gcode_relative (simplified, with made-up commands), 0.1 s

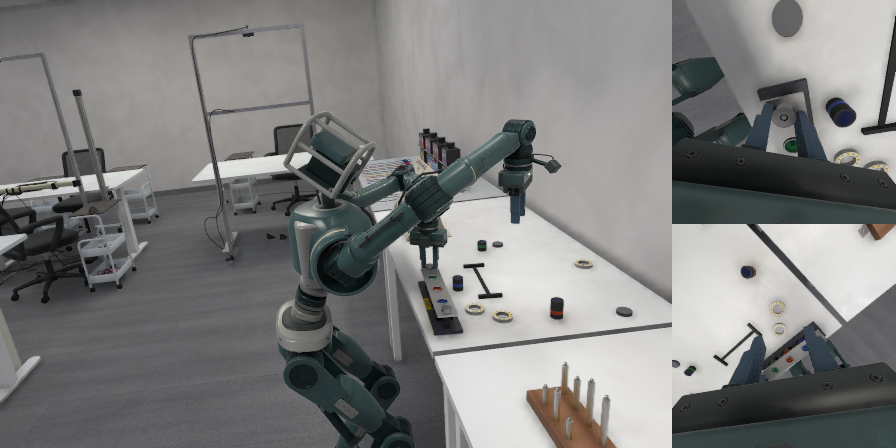R 499 -245 328, 1 1 -100, -57 -82 -1, 49. L 336 59 82, -1 0 -100, 85 -52 -1, 29. Base. Camera 13 -1384 747, 2 95 -32, 99 -6 -11

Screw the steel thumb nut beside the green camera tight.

T2 G91 G1 X0.0 Y0.0 Z0.0 A-0.2 B0.0 C-11.1 S22.6
